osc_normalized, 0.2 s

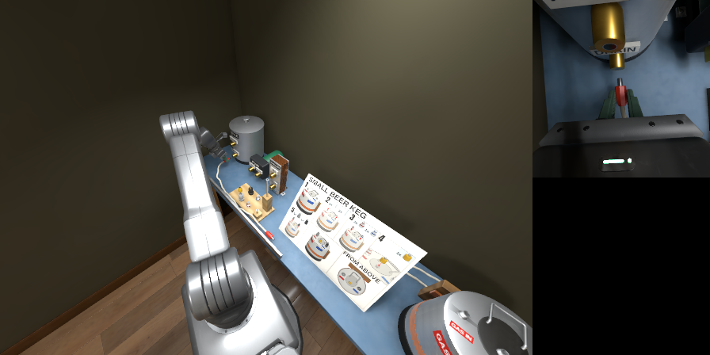R 763 -229 822, 9 -40 -91, -97 -23 0, 19. Base. Camera -96 -39 1528, 61 -34 -72, -48 -88 0

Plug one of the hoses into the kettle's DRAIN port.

[0.012, -0.044, 0.003, -0.020, -0.004, -0.011, 1.00, 0.000, 0.000, 0.000]
